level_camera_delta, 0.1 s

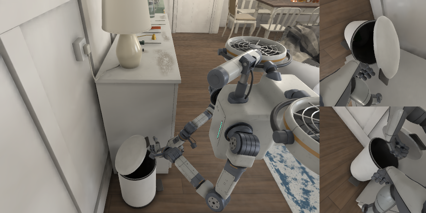R 115 974 806, 12 99 12, -96 14 -23, 70, tips 15 4 124, 21 90 126, 4 89 125, -12 90 121, -28 92 108. L -23 848 781, -35 1 94, 22 -97 9, 50, tips 15 -14 125, 21 -79 126, 4 -79 125, -12 -80 122, -27 -82 109. Camera 1360, 1 60 80, 100 -2 0

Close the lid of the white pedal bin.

R532505505500500497501t500500500m500500500r500501500 L522544505499501498501t500500500i500499500m500500500
